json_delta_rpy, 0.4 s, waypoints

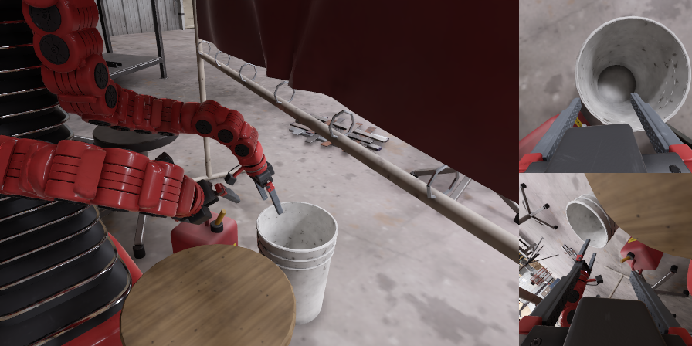R 372 314 552, -37 66 -65, -45 -74 -50, 80. L 250 587 386, 10 34 -93, 98 -20 3, 80. Camera 894 -14 978, -66 57 -48, 65 76 0

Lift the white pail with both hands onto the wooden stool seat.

{"right": {"position": {"x": -30.3, "y": 3.0, "z": -16.7}, "rotation": {"roll": -0.3, "pitch": -2.3, "yaw": 0.4}}, "left": {"position": {"x": -41.2, "y": 36.6, "z": -18.7}, "rotation": {"roll": 0.9, "pitch": 1.5, "yaw": 4.9}}}
